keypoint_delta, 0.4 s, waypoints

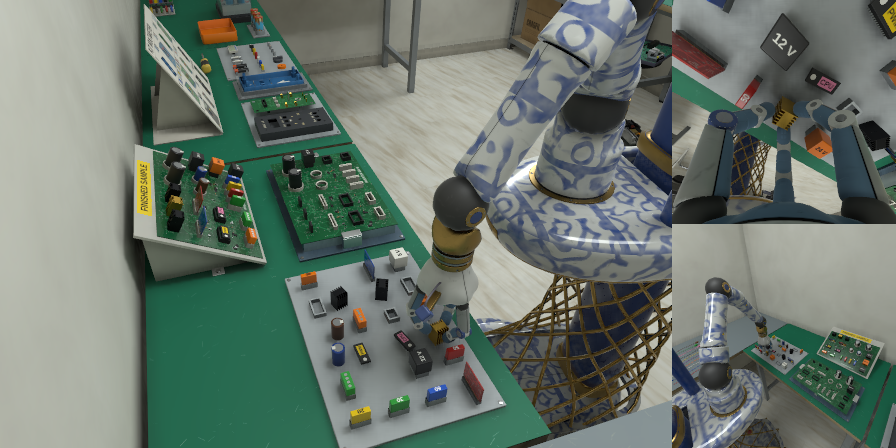R 160 663 566, 0 100 0, -47 0 88, 25, tips 0 -20 147, 19 10 147, -18 10 147. Base. Camera 697, -1 62 79, 100 2 0

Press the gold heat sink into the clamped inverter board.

R500501500491499515508499483t500506500i494497498m506497498 B500500500
